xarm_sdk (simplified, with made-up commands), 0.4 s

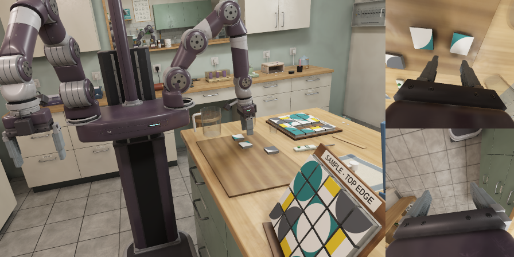R 423 -243 232, 0 0 -100, 0 100 0, 94. L 69 481 54, 0 7 -100, -100 6 0, 54. Base. Camera 1134 23 515, -92 18 -35, 23 97 -9
right.set_servo_cartesian([423.4, -242.7, 232.4, -179.9, 0.0, 180.0])
right.set_gripper_position(850)
left.set_servo_cartesian([69.0, 481.5, 53.7, 179.9, 4.2, -93.7])
left.set_gripper_position(490)
base.move(0.0, 0.0, 0.0)

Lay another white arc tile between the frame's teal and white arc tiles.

right.set_servo_cartesian([423.3, -243.0, 231.9, -180.0, -0.1, 180.0])
left.set_servo_cartesian([49.8, 442.4, 42.1, 180.2, 2.7, -94.2])
base.move(0.1, 0.0, 0.0)
